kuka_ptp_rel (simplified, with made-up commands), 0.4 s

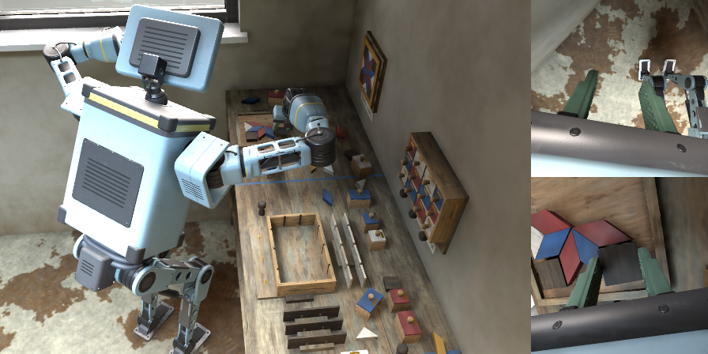R joints 132 52 -102 101 -77 63 9, 561 -214 46, 17 36 -92, 61 -77 -18, 44. L joints -36 112 81 122 105 -96 40, 415 319 114, -1 0 -100, -25 -97 1, 49. Torso joints 353. Base. Camera -800 -956 1211, 63 38 -68, 53 -85 2

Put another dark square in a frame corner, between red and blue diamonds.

R: PTP_REL {A1 -0.82, A2 -0.44, A3 -0.20, A4 0.02, A5 -0.76, A6 -0.86, A7 0.44}
R: GRIP(35.7)
